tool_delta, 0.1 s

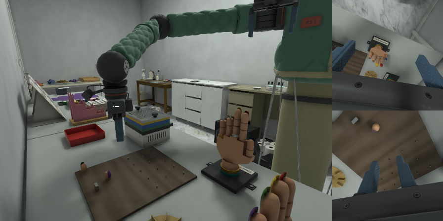R -149 220 514, 1 100 0, -23 0 97, 32. L 355 -95 649, 0 100 0, 75 0 -66, 110. Base. Camera 1167, 0 27 96, 100 2 0

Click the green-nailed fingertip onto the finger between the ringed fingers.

R551517522501501482500 L500500500500500500500 B500500500
